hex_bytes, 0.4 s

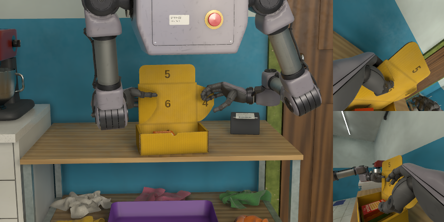R 158 314 1857, -83 49 -26, -54 -62 58, 61, tips 15 9 124, 24 84 125, 5 85 125, -14 85 122, -36 85 109. L -51 295 1924, 99 8 15, 15 -1 -99, 5, tips 15 -36 123, 21 -56 125, 5 -57 124, -12 -58 120, -30 -56 109. Base. Camera 1309, 0 18 98, 100 1 0

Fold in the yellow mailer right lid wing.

78E76763F60DA32D565C1800800800800800800800800800800800800800800800800800800800800800FFF80080080080080080080080080080180C8028007EF808800800800
